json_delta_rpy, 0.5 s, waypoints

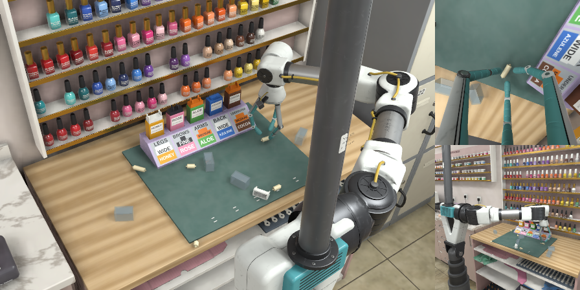R 601 -456 40, 0 0 -100, 99 -14 0, 32, tips 0 -23 199, 19 11 200, -20 11 199. Base. Camera -329 477 1192, 58 -45 -68, -59 -81 4

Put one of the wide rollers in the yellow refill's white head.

{"arm": {"position": {"x": -0.5, "y": -0.5, "z": -21.3}, "rotation": {"roll": 0.0, "pitch": 0.0, "yaw": -0.1}, "grip": 0.13, "thumb": {"thumb_x": 0.0, "thumb_y": 5.0, "thumb_z": 0.0}, "index": {"index_x": -5.0, "index_y": -2.0, "index_z": 0.0}, "middle": {"middle_x": 4.0, "middle_y": -2.0, "middle_z": 0.0}}, "base": {"forward": 0.0, "left": -0.1, "turn_left": 0.0}}
